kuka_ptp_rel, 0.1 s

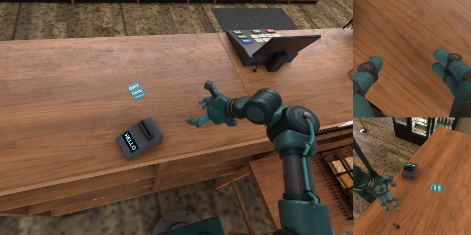R joints 23 2 93 -54 51 79, 517 2 83, 48 35 -81, 63 -77 4, 70, tips 0 -51 144, 35 102 129, 12 37 147, -12 37 147, -35 102 129. Camera 212 250 654, 44 -24 -86, -24 -96 15

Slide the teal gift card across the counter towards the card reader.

PTP_REL {A1 -1.36, A2 1.82, A3 -2.00, A4 -0.77, A5 -0.41, A6 -0.39}
GRIP(49.2)
SET_thumb({thumb_x 0.0, thumb_y 2.2, thumb_z 0.2})
SET_middle({middle_x 0.0, middle_y -3.4, middle_z 0.0})
SET_ring({ring_x 0.0, ring_y -3.4, ring_z 0.0})
